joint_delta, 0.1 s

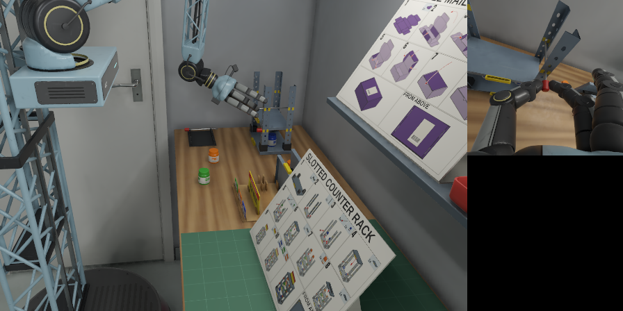R joints -33 57 15 120 59 -68 54, 649 314 1001, 84 -20 -51, 0 -93 36, 9, tips 0 -17 175, 30 97 176, 0 16 177, -30 95 176. Torso joints 714. Base. Camera 349 -1068 1509, 15 88 -45, 99 -15 3

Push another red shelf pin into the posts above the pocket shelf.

R501500500494506503495491t500520490i500500500m500467483r500500500 B500500500
